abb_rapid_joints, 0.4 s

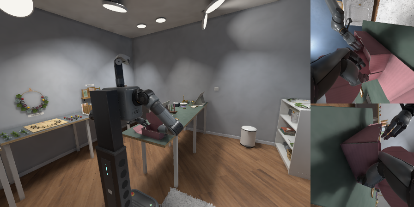R joints 6 46 -53 105 16 -18 -37, 503 -89 29, 69 -4 -73, 5 100 0, 3, tips 17 33 123, 24 53 124, 6 53 124, -13 53 121. L joints -6 52 -38 126 36 -29 -63, 469 152 100, 73 -5 -69, 7 100 1, 25, tips 18 -26 123, 25 -67 125, 6 -67 125, -13 -42 61. Torso joints 758. Base. Camera -655 -731 649, 82 53 -20, 53 -85 -4
T_ROB_R: MoveAbsJ [6.0,46.0,-52.8,105.3,15.6,-17.5,-36.7], vmax, fine, tool0;
T_ROB_R: g_MoveTo 3.5;
T_ROB_R: Set_thumb [16.6,33.2,122.9];
T_ROB_R: Set_index [24.1,53.3,123.6];
T_ROB_R: Set_middle [5.6,53.2,124.5];
T_ROB_R: Set_ring [-13.1,53.1,120.7];
T_ROB_L: MoveAbsJ [-5.6,52.1,-37.9,125.6,35.7,-29.2,-63.4], vmax, fine, tool0;
T_ROB_L: g_MoveTo 25.0;
T_ROB_L: Set_thumb [17.9,-25.5,123.5];
T_ROB_L: Set_index [25.3,-66.6,124.7];
T_ROB_L: Set_middle [5.6,-67.4,124.6];
T_ROB_L: Set_ring [-13.4,-42.0,60.9];
Set_torso [758.3];
Set_base [0.0,0.0,0.0];

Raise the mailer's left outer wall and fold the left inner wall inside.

T_ROB_R: MoveAbsJ [5.7,45.9,-52.6,105.1,15.1,-17.0,-37.0], vmax, fine, tool0;
T_ROB_R: g_MoveTo 0.0;
T_ROB_R: Set_thumb [20.7,62.2,109.4];
T_ROB_R: Set_index [23.1,37.7,115.7];
T_ROB_R: Set_middle [5.6,42.2,119.5];
T_ROB_R: Set_ring [-13.1,49.3,119.5];
T_ROB_L: MoveAbsJ [-7.0,57.6,-35.1,132.8,39.7,-34.7,-58.9], vmax, fine, tool0;
T_ROB_L: g_MoveTo 50.5;
T_ROB_L: Set_thumb [17.5,-13.1,123.4];
T_ROB_L: Set_index [26.3,-79.6,124.7];
T_ROB_L: Set_middle [5.6,-79.7,124.7];
T_ROB_L: Set_ring [-13.4,-41.0,65.9];
Set_torso [757.4];
